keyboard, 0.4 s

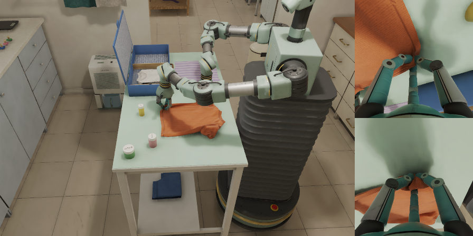R 150 997 1274, 0 100 -4, 77 -2 -63, 5, tips 0 -7 148, 9 7 148, -11 8 148. L -75 996 1230, -5 100 7, -98 -4 -18, 4, tips 0 8 148, 10 -6 147, -7 -7 148. Base. Camera 1855, 0 66 75, 100 1 0

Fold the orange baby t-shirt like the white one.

R> r7 x5 L> r5 s1 x4
